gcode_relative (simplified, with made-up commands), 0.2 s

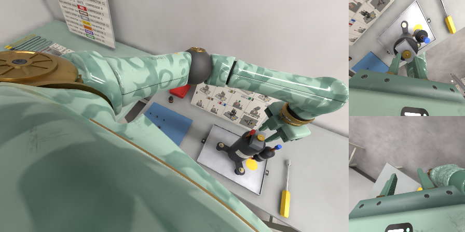R 327 -515 320, -19 -31 -93, -87 50 1, 55. L 437 -50 304, 0 0 -100, -58 -82 0, 32. Base. Head 44 59. Camera 75 47 749, 37 36 -86, 69 -72 0

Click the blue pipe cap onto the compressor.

T2 G91 G1 X0.3 Y0.1 Z-1.5 A0.0 B0.0 C-1.0 S31.9
